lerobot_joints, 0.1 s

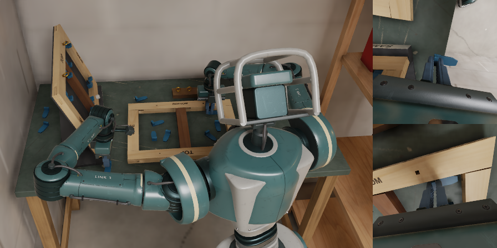R joints 91 30 -106 70 -84 75 61, 568 -199 17, 0 0 -100, -38 -92 0, 8. L joints 107 65 -110 113 -86 83 -70, 412 304 89, 1 1 -100, -89 45 0, 8. Torso joints 383. Base. Camera -547 548 1149, 64 -37 -67, -47 -88 4
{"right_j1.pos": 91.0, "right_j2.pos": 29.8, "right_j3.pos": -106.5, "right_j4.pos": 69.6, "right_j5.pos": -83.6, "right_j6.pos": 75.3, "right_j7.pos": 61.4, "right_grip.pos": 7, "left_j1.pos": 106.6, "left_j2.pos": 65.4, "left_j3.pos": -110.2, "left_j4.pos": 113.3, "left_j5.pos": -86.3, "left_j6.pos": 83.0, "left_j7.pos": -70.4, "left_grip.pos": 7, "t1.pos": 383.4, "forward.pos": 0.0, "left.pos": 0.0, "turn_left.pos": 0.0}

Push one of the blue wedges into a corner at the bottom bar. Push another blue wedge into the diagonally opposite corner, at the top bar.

{"right_j1.pos": 90.7, "right_j2.pos": 29.8, "right_j3.pos": -106.6, "right_j4.pos": 69.5, "right_j5.pos": -83.7, "right_j6.pos": 74.9, "right_j7.pos": 61.3, "right_grip.pos": 0, "left_j1.pos": 104.7, "left_j2.pos": 56.7, "left_j3.pos": -107.7, "left_j4.pos": 112.0, "left_j5.pos": -84.8, "left_j6.pos": 82.3, "left_j7.pos": -83.0, "left_grip.pos": 0, "t1.pos": 383.1, "forward.pos": 0.1, "left.pos": 0.0, "turn_left.pos": 0.0}
